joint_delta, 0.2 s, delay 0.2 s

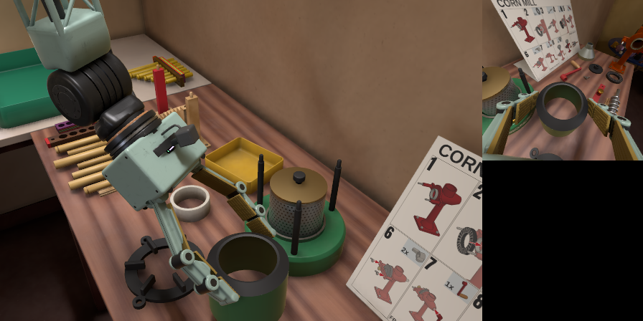R joints 22 46 126 -138 39 -7, 719 -435 901, 37 -61 -70, -85 -52 0, 125. Torso joints 155. Camera 480 -800 1397, 44 69 -58, 84 -54 0

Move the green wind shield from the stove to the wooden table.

R501514503476516522492
